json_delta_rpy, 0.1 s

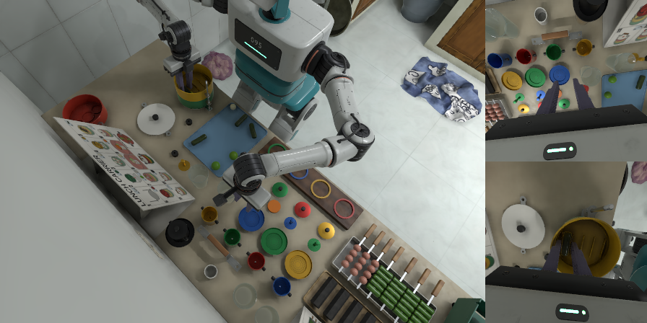R 337 -182 92, 7 -1 -100, -99 9 -7, 26. L 540 319 177, 0 0 -100, 0 -100 0, 36. Base. Camera 750 466 1045, -32 -26 -91, -69 73 4

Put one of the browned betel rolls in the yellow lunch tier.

{"right": {"position": {"x": 2.1, "y": 4.1, "z": 19.2}, "grip": 0.52}}
